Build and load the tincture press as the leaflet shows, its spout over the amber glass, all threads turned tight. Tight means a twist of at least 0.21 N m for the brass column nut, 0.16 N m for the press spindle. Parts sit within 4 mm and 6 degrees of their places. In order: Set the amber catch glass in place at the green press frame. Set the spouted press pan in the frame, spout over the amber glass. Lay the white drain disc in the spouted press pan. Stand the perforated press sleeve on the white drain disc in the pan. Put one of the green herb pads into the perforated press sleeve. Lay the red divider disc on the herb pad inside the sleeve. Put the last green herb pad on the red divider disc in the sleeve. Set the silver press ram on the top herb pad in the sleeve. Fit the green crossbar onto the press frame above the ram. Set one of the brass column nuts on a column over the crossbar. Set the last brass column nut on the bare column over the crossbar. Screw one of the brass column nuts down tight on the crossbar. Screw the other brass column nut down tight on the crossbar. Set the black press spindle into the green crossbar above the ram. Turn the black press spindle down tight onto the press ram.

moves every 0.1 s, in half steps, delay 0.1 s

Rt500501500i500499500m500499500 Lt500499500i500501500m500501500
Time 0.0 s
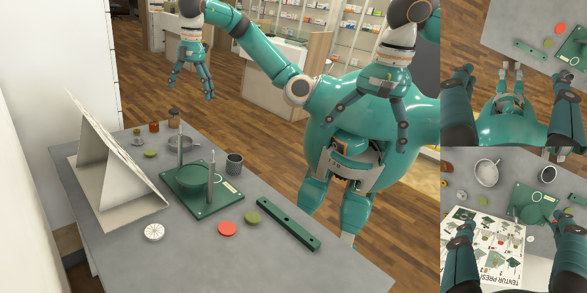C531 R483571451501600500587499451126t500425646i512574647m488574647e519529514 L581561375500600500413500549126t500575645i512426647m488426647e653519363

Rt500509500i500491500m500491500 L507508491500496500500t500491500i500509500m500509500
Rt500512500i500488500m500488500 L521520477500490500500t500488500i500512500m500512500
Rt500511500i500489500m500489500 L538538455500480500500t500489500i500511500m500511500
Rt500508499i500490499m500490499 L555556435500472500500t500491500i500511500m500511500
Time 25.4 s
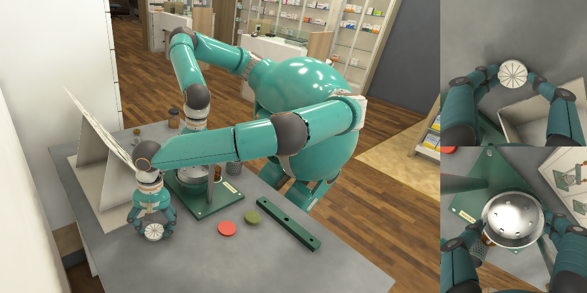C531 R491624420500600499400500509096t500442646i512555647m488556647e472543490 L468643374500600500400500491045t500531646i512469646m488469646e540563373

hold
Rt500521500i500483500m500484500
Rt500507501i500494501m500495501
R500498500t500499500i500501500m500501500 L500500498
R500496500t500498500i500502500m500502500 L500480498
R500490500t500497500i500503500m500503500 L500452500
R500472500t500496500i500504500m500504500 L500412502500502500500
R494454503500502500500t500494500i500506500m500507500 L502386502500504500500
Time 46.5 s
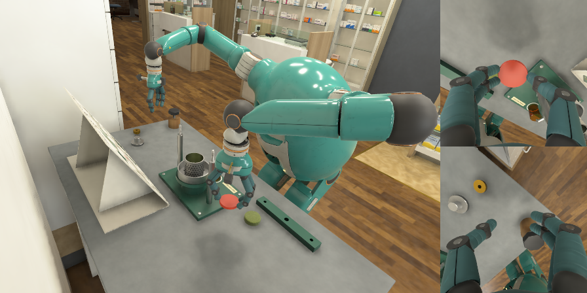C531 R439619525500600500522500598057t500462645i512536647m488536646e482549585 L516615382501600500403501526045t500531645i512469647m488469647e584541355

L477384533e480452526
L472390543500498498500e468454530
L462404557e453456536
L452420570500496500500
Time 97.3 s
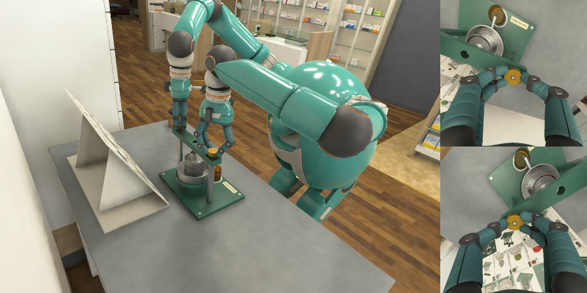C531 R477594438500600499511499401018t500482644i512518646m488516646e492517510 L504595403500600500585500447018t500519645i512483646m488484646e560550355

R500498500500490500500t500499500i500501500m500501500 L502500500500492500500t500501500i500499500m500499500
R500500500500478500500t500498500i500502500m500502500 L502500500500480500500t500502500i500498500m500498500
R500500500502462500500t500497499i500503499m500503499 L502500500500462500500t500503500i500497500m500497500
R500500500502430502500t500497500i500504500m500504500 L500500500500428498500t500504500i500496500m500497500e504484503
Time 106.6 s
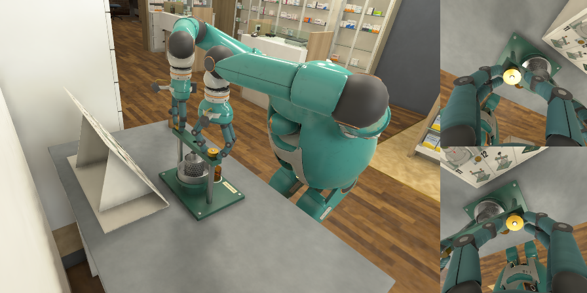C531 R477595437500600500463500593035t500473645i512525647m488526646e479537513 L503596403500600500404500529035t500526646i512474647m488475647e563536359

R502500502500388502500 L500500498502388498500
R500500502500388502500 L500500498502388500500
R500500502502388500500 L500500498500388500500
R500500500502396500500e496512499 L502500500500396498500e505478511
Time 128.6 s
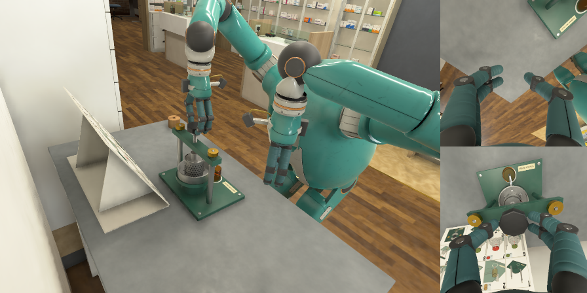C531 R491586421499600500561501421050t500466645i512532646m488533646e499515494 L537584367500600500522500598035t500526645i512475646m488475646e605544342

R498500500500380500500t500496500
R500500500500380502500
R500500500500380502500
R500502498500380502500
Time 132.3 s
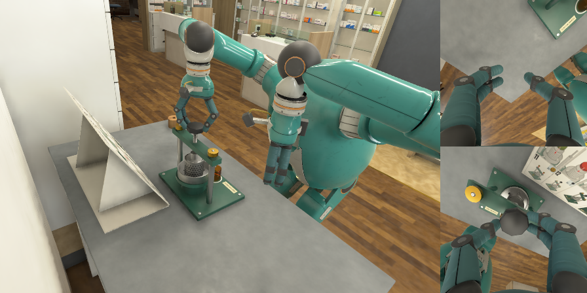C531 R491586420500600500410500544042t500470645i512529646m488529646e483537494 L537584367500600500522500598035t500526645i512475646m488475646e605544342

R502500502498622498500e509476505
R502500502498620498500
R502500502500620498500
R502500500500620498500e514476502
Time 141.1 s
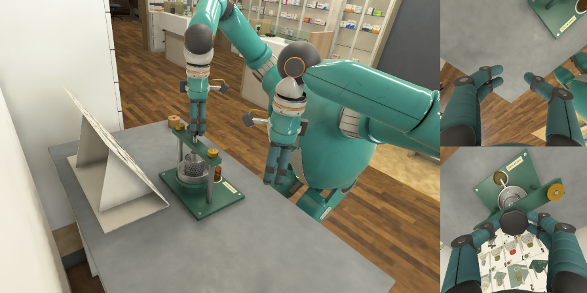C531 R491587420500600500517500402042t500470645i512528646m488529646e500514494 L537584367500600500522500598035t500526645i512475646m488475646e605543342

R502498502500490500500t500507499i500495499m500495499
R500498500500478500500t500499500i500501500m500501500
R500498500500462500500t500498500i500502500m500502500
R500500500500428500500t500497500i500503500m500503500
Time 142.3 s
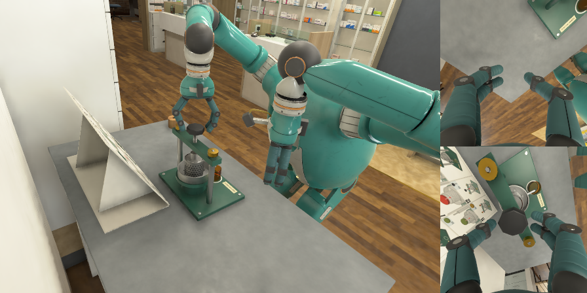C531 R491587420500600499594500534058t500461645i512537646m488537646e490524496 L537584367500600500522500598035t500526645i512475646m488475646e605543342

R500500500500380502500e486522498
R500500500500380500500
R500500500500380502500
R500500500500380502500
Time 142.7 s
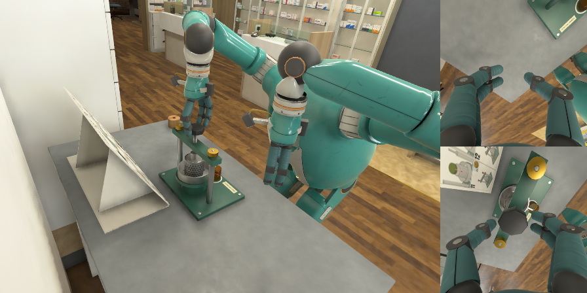C531 R491587420500600500533500594059t500461645i512537646m488537646e487530496 L537584367500600500522500598035t500526645i512475646m488475646e605544342

R500502500500380502500e490518497
R500502500502380502500
R502500500500380502500
R500500500500380500500
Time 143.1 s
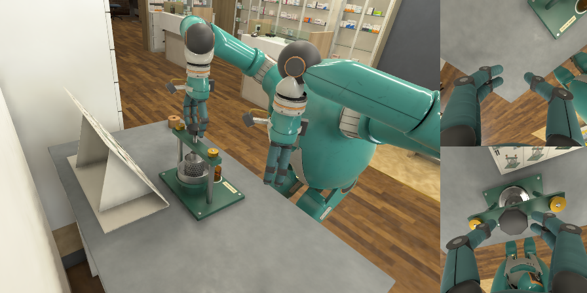C531 R491587420500600500448500585059t500461645i512537646m488537646e484534495 L537584367500600500522500598035t500526645i512475646m488475646e605543342

R500500500500378500500e492518497
R500500500502380502500
R502500500500380502500
R500502500500380502500
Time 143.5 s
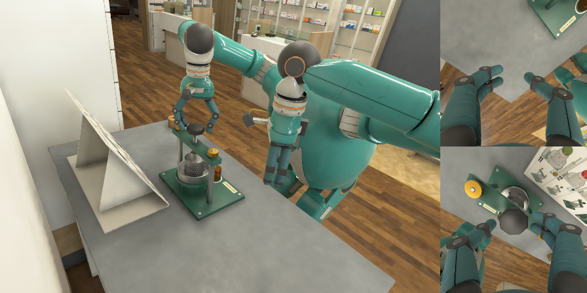C531 R491587420500600500401500513059t500461645i512537646m488537646e482538495 L537584367500600500522500598035t500526645i512475646m488475646e605543342

R500500500500380502500
R500500502502378502500e496512497
R500500502502386502500
R500500500500430500500
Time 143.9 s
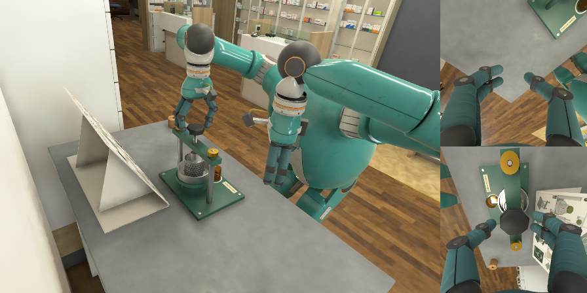C531 R491587421500600500427500432059t500461645i512537646m488537646e481543494 L537584367500600500522500598035t500526645i512475646m488475646e605543342

R500500500500474500500
R498500500
R500500500500500500500
Rt500504500i500496500m500496500
R500500500500504500500t500512500i500488500m500488500
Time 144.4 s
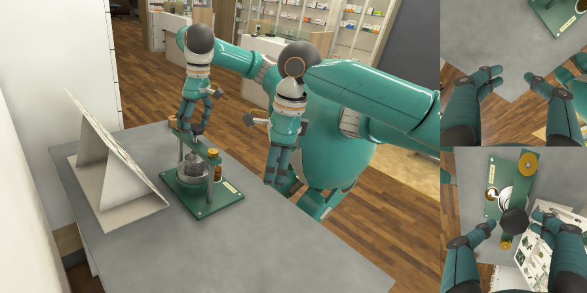C531 R491587421500600500443500418058t500461645i512537646m488537646e481544494 L537584367500600500522500598035t500526645i512475646m488475646e605543342

R500500500500506500500t500509500i500492500m500492500
Rt500507499i500495499m500495499
R500500500500508500500t500513496i500490497m500490497
R500500500500546500500t500522492i500483495m500483495
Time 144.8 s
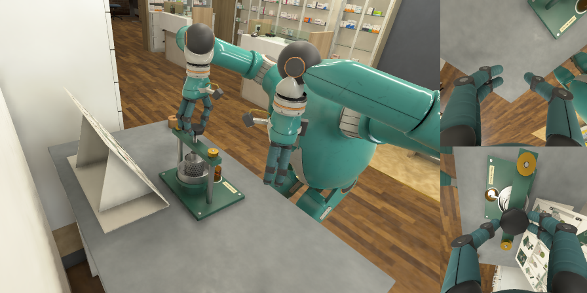C531 R491587421500600500440500420045t500469645i512531647m488531646e481544494 L537584367500600500522500598035t500526645i512475646m488475646e605543342

R500500500500590498500t500523492i500482495m500482495
R500498500500610498500t500524492i500480495m500480495e507478505
R500498500500614498500
R500498500500614500500
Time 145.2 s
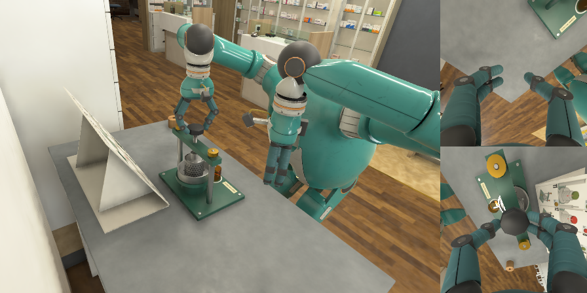C531 R491587420500600500404500471042t500471645i512530646m488529646e481541494 L537584367500600500522500598035t500526645i512475646m488475646e605543342

R500498500498614500500
R500500500498614498500
R500498500500614498500
R500498500500616498500e510476503
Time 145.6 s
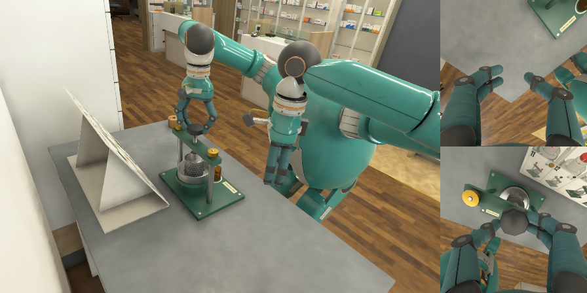C531 R491587420500600499414500552042t500470645i512529646m488529646e483538495 L537584367500600500522500598035t500526645i512475646m488475646e605544342

R500500500500616498500
R500500502498614498500
R500498502500614498500
R500500502500614498500e514474504
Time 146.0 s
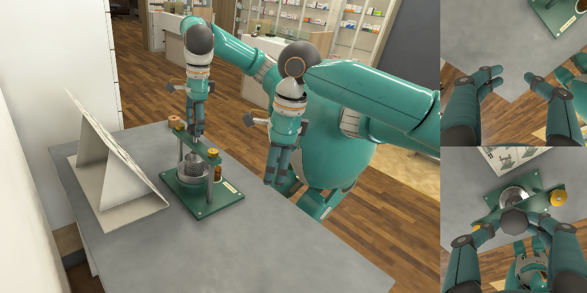C531 R491587420500600500482500598042t500470645i512529646m488528646e484534495 L537584367500600500522500598035t500526645i512475646m488475646e605543342

R500500502500614500500
R500500502500614500500
R500500502500614498500
R500500502498614498500
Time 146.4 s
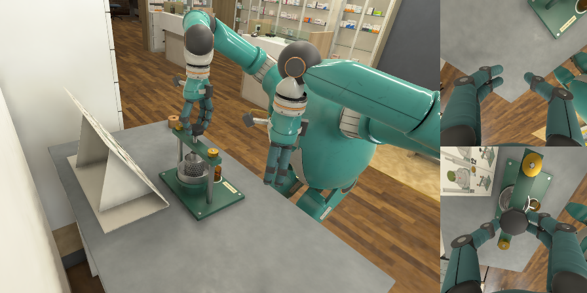C531 R491588420500600500561500579042t500470645i512528646m488528646e487529495 L537584366500600500522500598035t500526645i512475646m488475646e605543342

R500500502500614500500e518474502
R502500502500614500500
R502500502500614500500
R502500502500614498500
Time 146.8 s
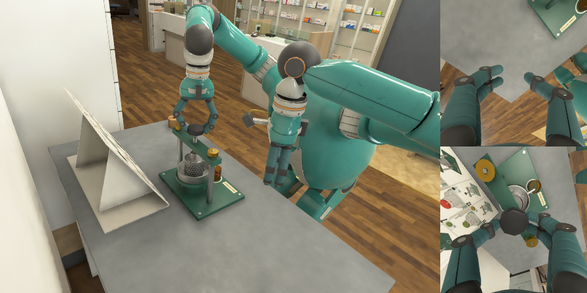C531 R490588420500600500600500507042t500470645i512528646m488528646e490524496 L537584366500600500522500598035t500526645i512475646m488475646e605544342

R502500502500614498500
R502500502500614498500e525470497
R502500502500614498500
R502500502500614500500
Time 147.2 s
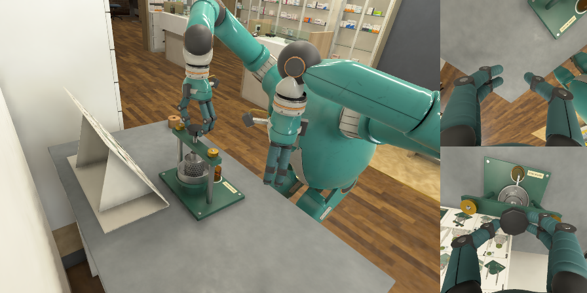C531 R490588420500600500572500431042t500470645i512529646m488529646e495519495 L537584367500600500522500598035t500526645i512475646m488475646e605543342

R504500503500606500500
R502500500500568500500
hold
R502498500
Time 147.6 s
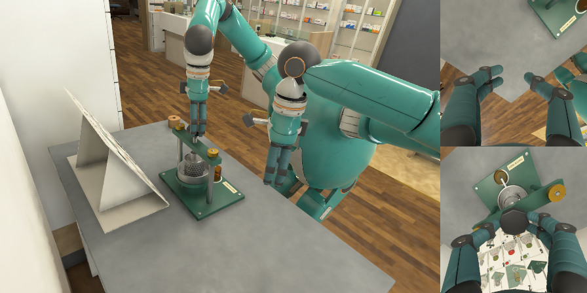C531 R490588420500600500519500402042t500470645i512529646m488529646e499514494 L537584367500600500522500598035t500526645i512475646m488475646e605543342

hold
Rt500519495i500486497m500486497
R502500500500496500500t500506498i500495499m500495499
R502500500500490500500t500499500i500501500m500501500
R502500500500480500500t500498500i500502500m500502500
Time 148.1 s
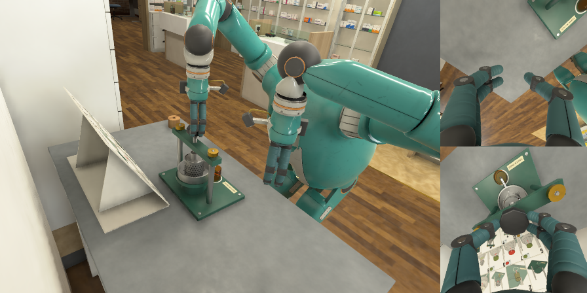C531 R490588420500600500521500402043t500469645i512530646m488529646e499514494 L537584367500600500522500598035t500526645i512475646m488475646e605543342

R502500500500464500500t500497500i500503500m500503500
R500500500500432500500t500496500i500504500m500504500
R498500500500404500500t500494500i500506500m500507500
R498500500500390502500t500494500
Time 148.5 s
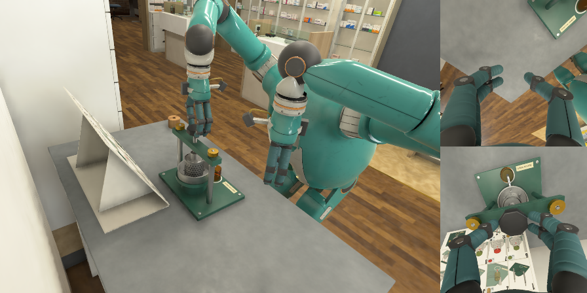C531 R491588421500600500556500417050t500465645i512533646m488533646e497516494 L537584367500600500522500598035t500526645i512475646m488475646e605543342

R498500500500388502500t500497500m500504500
R500500500500386502500e482522502
R500500500500386502500
R500500500502386502500
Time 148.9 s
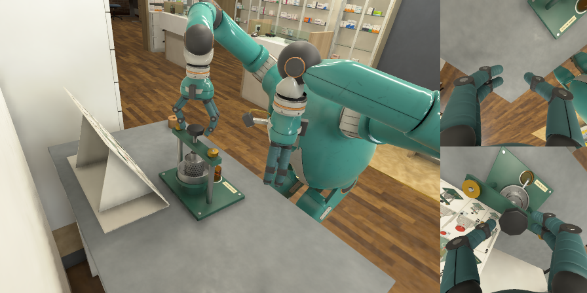C531 R491588420500600499599500485059t500461645i512537646m488537646e492522496 L537584367500600500522500598035t500526645i512475646m488475646e605543342

R500500500502388502500
R500500500500388500500
R500500500500386500500e486520500
R500502500500388502500
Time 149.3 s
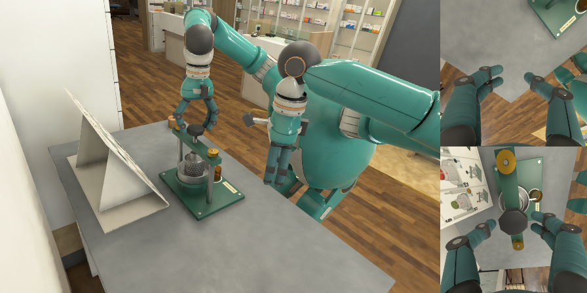C531 R491588420500600500578500563059t500461645i512537646m488537646e488527496 L537584367500600500522500598035t500526645i512475646m488475646e605543342

R500500498500388502500
R500500500500386502500
R500500500500386502500
R500502500502386502500e492518497
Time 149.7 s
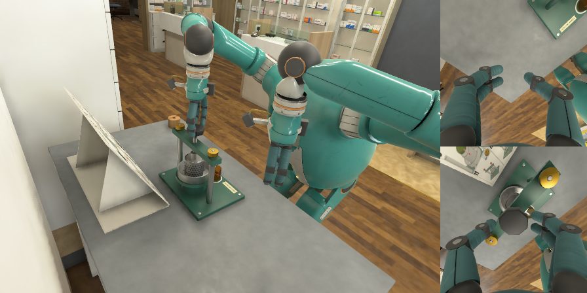C531 R491588420500600499505501600059t500461645i512537646m488537646e485532496 L537584367500600500522500598035t500526645i512475646m488475646e605543342

R500500500502386502500
R502500500500388500500
R502500500500396500500
R500502500500432502500
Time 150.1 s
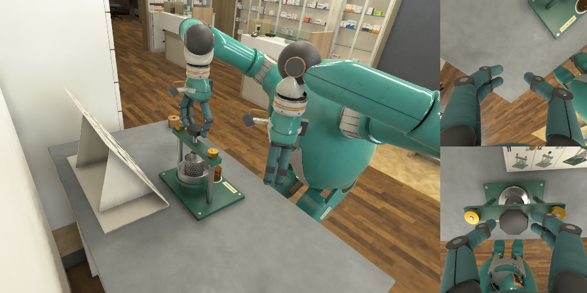C531 R491588420500600500430501572059t500461645i512537646m488537646e483536495 L537584367500600500522500598035t500526645i512475646m488475646e605543342

R500500500500474500500
hold
hold
R500500500500504500500t500504500i500496500m500496500
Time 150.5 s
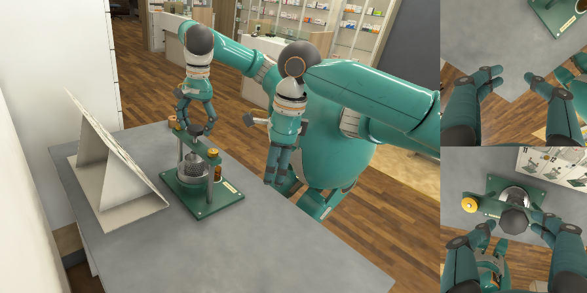C531 R491588420500600500417501556059t500461645i512537646m488537646e482538495 L537584367500600500522500598035t500526645i512475646m488475646e605543342

R500500500500506500500t500512500i500488500m500488500
Ri500489500
R500500500500510500500t500506499i500496499m500496499e504490501
R500500500500548500500t500513497i500490498m500492498
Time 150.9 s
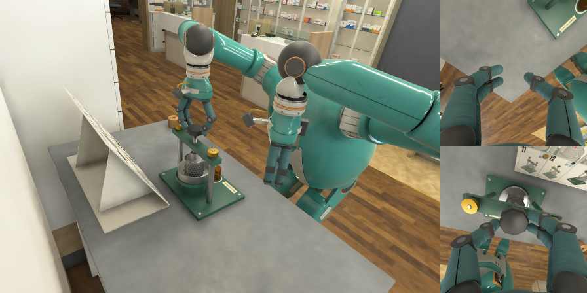C531 R491588420500600500419501559045t500468646i512530647m488530647e483538495 L537584367500600500522500598035t500526645i512475646m488475646e605543342

R500500500500590500500t500522493i500483496m500485496
R498500500500610500500t500524492i500481495m500483496
R498500500500614498500t500526491i500480494m500482495
R498500500500616498500i500480494m500482495e514474504
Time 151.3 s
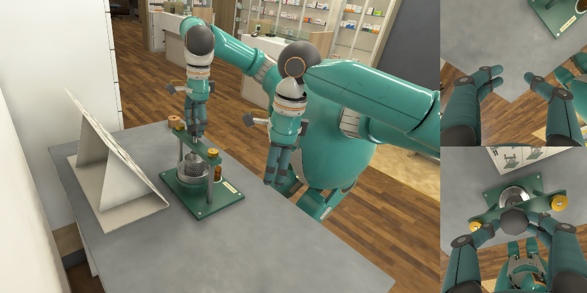C531 R491588420500600500470500595042t500470645i512529646m488528646e484535495 L537584367500600500522500598035t500526645i512475646m488475646e605543342

R498500502500616498500
R498500502500616500500
R498500502500616500500
R500500502500616500500
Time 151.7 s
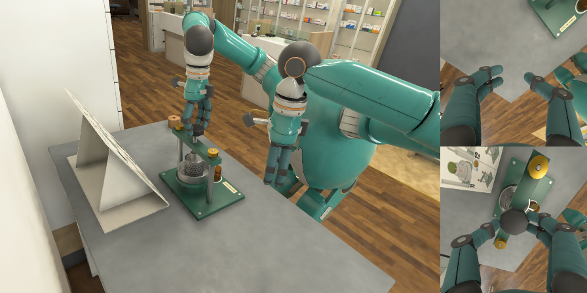C531 R491588420500600500552500585042t500470645i512529646m488528646e487530495 L537584366500600500522500598035t500526645i512475646m488475646e605544342

R500500502500616498500e516474502
R500500502500614498500
R500500502500614498500
R502500502500616500500
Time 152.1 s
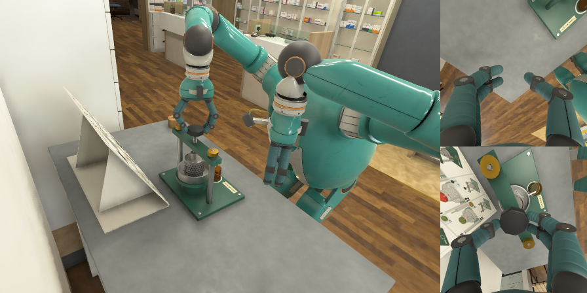C531 R490588420500600500598500518042t500470645i512529646m488528646e490525495 L537584366500600500522500598035t500526645i512475646m488475646e605543342

R502500502500612500500
R502500502500592498500
R502500502498574498500e516480500
R502500502498566498500
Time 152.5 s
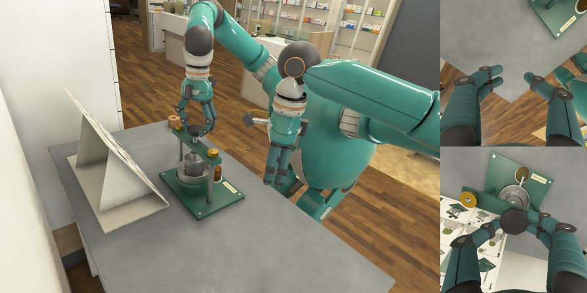C531 R490588420500600500585500447042t500470645i512529646m488528646e493521495 L537584367500600500522500598035t500526645i512475646m488475646e605543342

R502500502500558500500
R500500500500538500500
hold
hold
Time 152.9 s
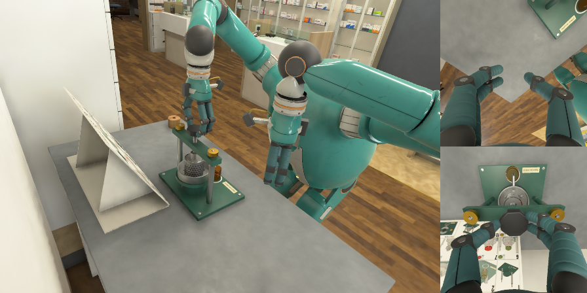C531 R491588421500600500563500422041t500470645i512527646m488530646e496518495 L537584367500600500522500598035t500526645i512475646m488475646e605543342

R498498498t500519495i500487497m500484497
Rt500506499i500496499m500495499
R498496498t500499500i500501500m500501500
R496490497t500498500i500502500m500502500
R496474499t500497500i500503500m500503500
R495458509500502500500t500496500i500503500m500504500
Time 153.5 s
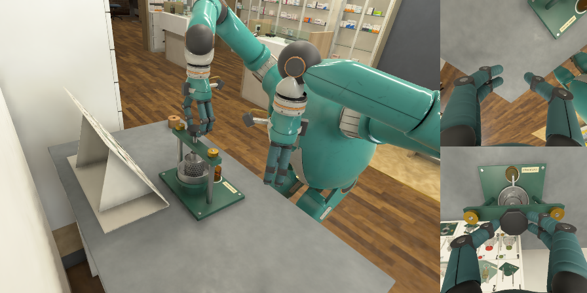C531 R491587421500600500562500422045t500468645i512530646m488531647e496517495 L537584367500600500522500598035t500526645i512475646m488475646e605543342

R484458544500506500500t500494500i500507500m500505500e490490545
R467464580500508500500e475496581
R456478603500508498500m500503500e462512602
R453486613500510498500e465518610
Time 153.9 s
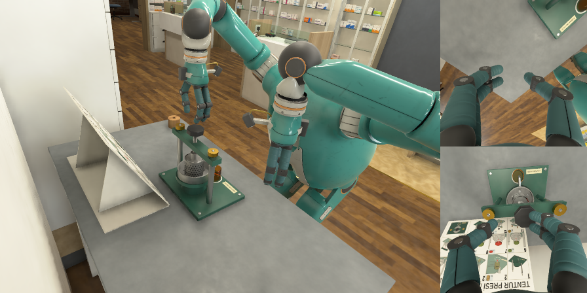C531 R487579429500600499559500420055t500463645i512535646m488536647e494516505 L537584366500600500522500598035t500526645i512475646m488475646e605543342

R452494615502512500500e469528611
R452498615502512500500e479530608
R452502615502512500500
R453500613500510500500
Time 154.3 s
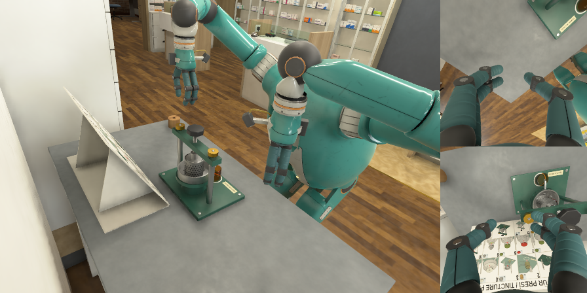C531 R477577454500600499553499415058t500462645i512537646m488537647e488521529 L537584367500600500522500598035t500526645i512475646m488475646e605543342

R453500611500510500500
R458502605502510500500e505538583
R465502584
R474500557502504500500
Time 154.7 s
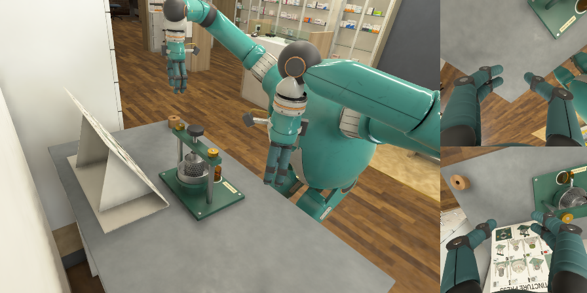C531 R467577477500600499546499411058t500462645i512537646m488537647e488528549 L537584367500600500522500598035t500526645i512475646m488475646e605543342

R488500529
hold
hold
hold
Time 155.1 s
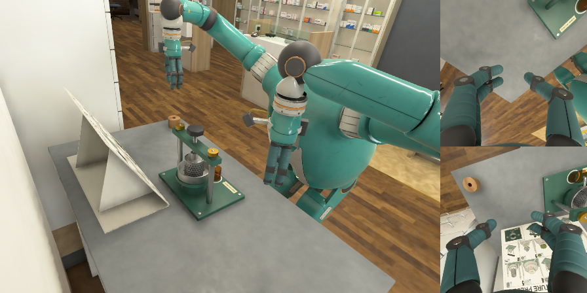C531 R464577485500600500544500410058t500462645i512537646m488537647e490531555 L537584367500600500522500598035t500526645i512475646m488475646e605543342

hold
hold
hold
hold
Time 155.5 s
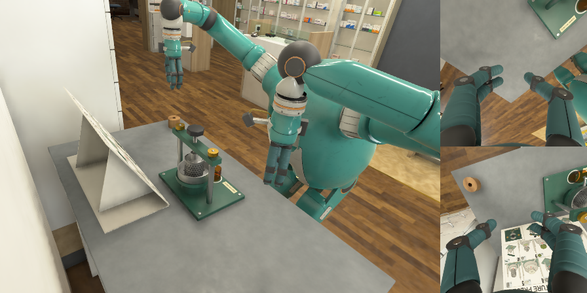C531 R464577485500600500544500410058t500462645i512537646m488537647e489531555 L537584367500600500522500598035t500526645i512475646m488475646e605543342

hold
hold
hold
hold
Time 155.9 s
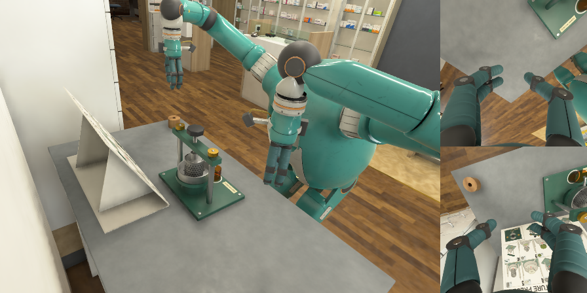C531 R464577485500600500544500410058t500462645i512537646m488537647e489530555 L537584367500600500522500598035t500526645i512475646m488475646e605543342

done
